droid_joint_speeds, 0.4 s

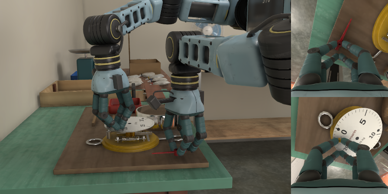R joints 97 -6 -112 57 -68 80 33, 495 54 76, -8 -5 -100, -89 -45 10, 3, tips 19 -9 131, 19 10 131, -19 6 130, -19 -6 130. L joints 64 49 -81 129 -110 92 14, 342 131 36, 0 0 -100, 42 -91 0, 8, tips 19 12 130, 19 -12 130, -19 -7 131, -19 4 131. Torso joints 652. Base. Camera 472 781 290, -7 -98 -21, -100 7 -2

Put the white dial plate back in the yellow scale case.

[-0.05, 0.01, -0.02, 0.01, -0.02, -0.06, 0.02, 1.00, 0.000, 0.000, 0.000, 0.000, 0.000, 0.000, 0.000, 0.000, 0.000, 0.000, 0.000, 0.000, 0.00, 0.00, 0.00, 0.00, 0.00, 0.00, 0.00, 1.00, 0.000, 0.000, 0.000, 0.000, 0.000, 0.000, 0.000, 0.000, 0.000, 0.000, 0.000, 0.000, 0.000, 0.000, 0.000, 0.000]
